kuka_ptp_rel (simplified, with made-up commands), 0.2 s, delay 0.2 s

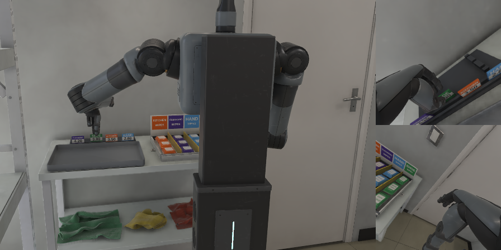R joints 9 -3 14 143 3 -115 -10, 424 -315 252, 0 0 -100, 100 0 0, 96, tips 17 -13 122, 29 106 123, 6 107 125, -18 107 121. L joints 16 59 -22 81 47 -48 25, 617 495 66, -1 0 -100, -99 -17 1, 17, tips 17 -30 124, 25 -63 125, 6 -63 125, -13 -40 67. Torso joints 759. Base. Camera -1057 233 511, 97 -10 -24, -10 -99 2

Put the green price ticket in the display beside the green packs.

L: PTP_REL {A1 0.08, A2 -0.39, A3 -0.22, A4 -0.63, A5 -0.16, A6 0.45, A7 -0.19}
